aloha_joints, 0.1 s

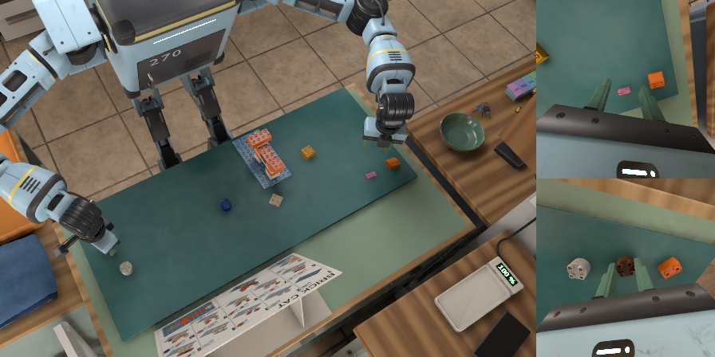R joints 86 72 -80 105 -102 77 -81, 436 -414 834, 0 1 -100, -91 -42 0, 30. L joints 99 51 -81 78 -98 87 -11, 567 380 893, -1 0 -100, 61 79 -1, 49. Torso joints 438. Base. Camera 981 -294 2019, -38 27 -88, 51 86 4
[1.736, 0.887, -1.414, 1.361, -1.706, 1.523, -0.189, 0.45, 1.506, 1.255, -1.404, 1.837, -1.772, 1.337, -1.412, 0.27, 0.438, 0.000, 0.000, 0.000]

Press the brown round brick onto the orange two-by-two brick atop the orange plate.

[1.722, 0.842, -1.401, 1.170, -1.719, 1.497, -0.039, 0.45, 1.506, 1.254, -1.405, 1.835, -1.771, 1.336, -1.413, 0.17, 0.438, 0.000, 0.000, 0.000]
